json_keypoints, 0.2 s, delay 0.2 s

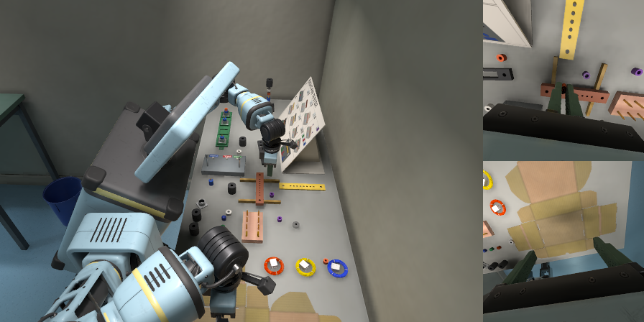R 341 -364 277, 0 0 -100, 0 -100 0, 110. L 463 289 81, 1 0 -100, -10 -100 0, 9. Base. Camera 388 -695 983, -3 76 -65, 100 4 0
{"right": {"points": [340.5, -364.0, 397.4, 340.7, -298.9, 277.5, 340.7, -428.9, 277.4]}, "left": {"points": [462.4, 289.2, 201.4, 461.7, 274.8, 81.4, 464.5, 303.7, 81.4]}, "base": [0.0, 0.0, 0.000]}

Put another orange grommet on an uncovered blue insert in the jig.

{"right": {"points": [340.5, -364.0, 397.6, 340.5, -299.1, 277.5, 340.6, -429.1, 277.6]}, "left": {"points": [419.8, 377.2, 200.8, 419.1, 367.3, 80.7, 420.9, 387.2, 80.8]}, "base": [0.0, -0.1, 0.000]}
